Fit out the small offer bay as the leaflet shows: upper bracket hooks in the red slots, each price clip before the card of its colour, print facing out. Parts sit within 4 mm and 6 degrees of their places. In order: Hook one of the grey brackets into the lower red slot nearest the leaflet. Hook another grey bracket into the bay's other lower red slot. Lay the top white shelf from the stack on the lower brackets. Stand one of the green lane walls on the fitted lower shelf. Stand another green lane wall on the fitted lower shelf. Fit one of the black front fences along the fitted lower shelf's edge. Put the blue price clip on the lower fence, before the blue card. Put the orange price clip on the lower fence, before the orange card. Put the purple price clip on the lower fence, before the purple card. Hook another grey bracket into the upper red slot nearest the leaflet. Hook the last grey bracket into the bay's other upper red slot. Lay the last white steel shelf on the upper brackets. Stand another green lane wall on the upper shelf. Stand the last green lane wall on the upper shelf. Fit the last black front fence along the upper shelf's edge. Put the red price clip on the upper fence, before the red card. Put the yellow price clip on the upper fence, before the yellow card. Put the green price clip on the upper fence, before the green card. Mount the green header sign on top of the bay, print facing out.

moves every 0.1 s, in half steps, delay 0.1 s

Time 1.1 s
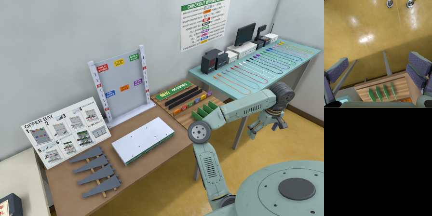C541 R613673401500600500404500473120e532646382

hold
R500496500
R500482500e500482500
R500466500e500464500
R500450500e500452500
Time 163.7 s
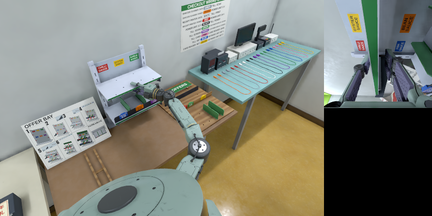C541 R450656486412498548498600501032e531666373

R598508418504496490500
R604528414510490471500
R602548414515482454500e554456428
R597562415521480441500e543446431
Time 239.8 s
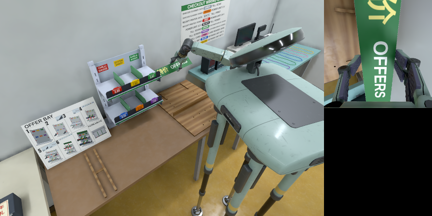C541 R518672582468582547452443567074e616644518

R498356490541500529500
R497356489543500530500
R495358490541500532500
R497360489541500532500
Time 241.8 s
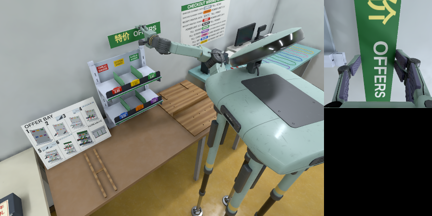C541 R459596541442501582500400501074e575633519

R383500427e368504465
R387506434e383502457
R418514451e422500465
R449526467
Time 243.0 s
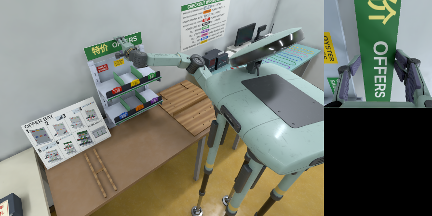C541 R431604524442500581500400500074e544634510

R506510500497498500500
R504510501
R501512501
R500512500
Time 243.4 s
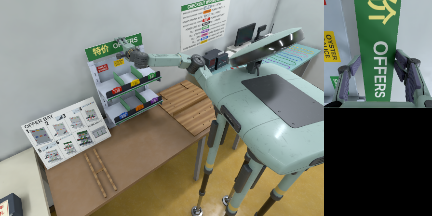C541 R431606524441501581501400501074e545635511

R500512500
R500512500
R500516500
R500516500
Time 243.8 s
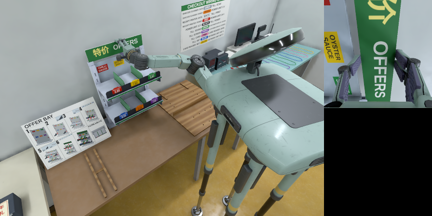C541 R431609524442500581501400501074e544636511

R501512499
R501510499
R501510499
hold
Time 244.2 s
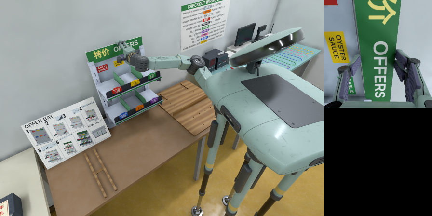C541 R431611524442500581501400501074e545637512

hold
R501502499500500500512
hold
R503502497
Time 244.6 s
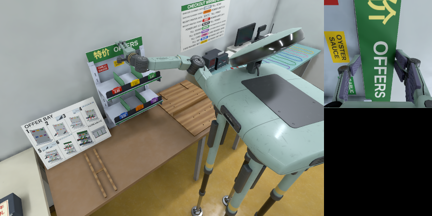C541 R431612523442499581501400500076e545637512

R505500494
R520500475
R539500454499498499500
R565506448497492497500
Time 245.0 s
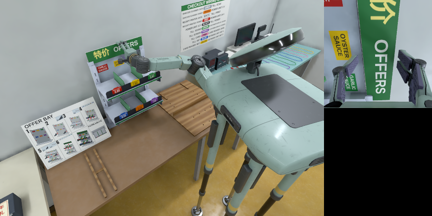C541 R434612520441500581501400500087e546637512

R587512460494484495500e574512537
R607524489491476492500e608536554
R615530512490472491500e632554557
R623532525488476489500e638560546
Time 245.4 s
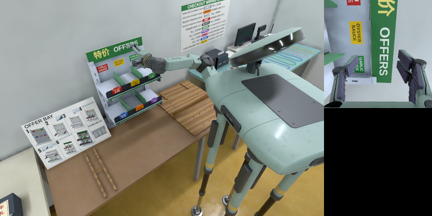C541 R452615514432506573496400504086e560639519

R625532529488486489500e631558531
R625532529488500489500e610544515
R626534530487512488500
R626534530487520488500
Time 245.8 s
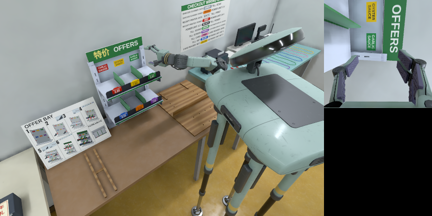C541 R478622519427516567489401511086e586651526

R625534529487524488500
R625538529487522488500e583522488
R622540529487518488500e583540488
R619542532488512489500e602544476
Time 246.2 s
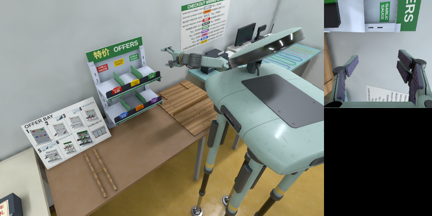C541 R503629525439527575484404522086e604655525

R616542529488508489500e618532458
R596534522488506492500e601528459
R572526516491504495500e568532469
R537516509496502496500e528524487
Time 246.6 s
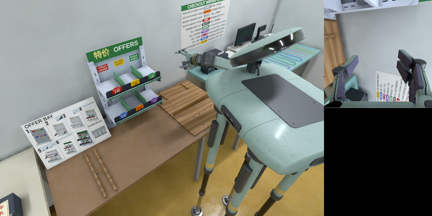C541 R525636530445536575480407530086e625663518

Re505508497
hold
hold
hold
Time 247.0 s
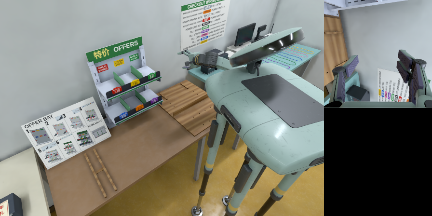C541 R528638531446538575479407531086e629666516

hold
hold
hold
hold
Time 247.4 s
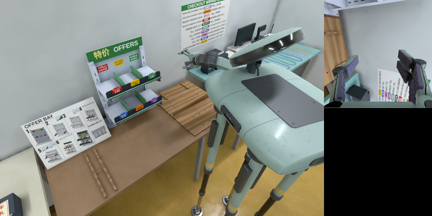C541 R528638531446538575479407531086e628666516

hold
hold
hold
hold
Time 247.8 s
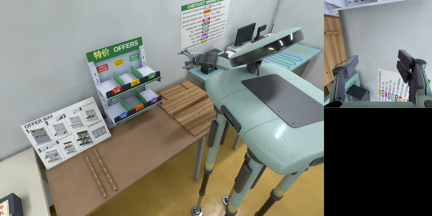C541 R528638531446538575479407531086e628666516

done
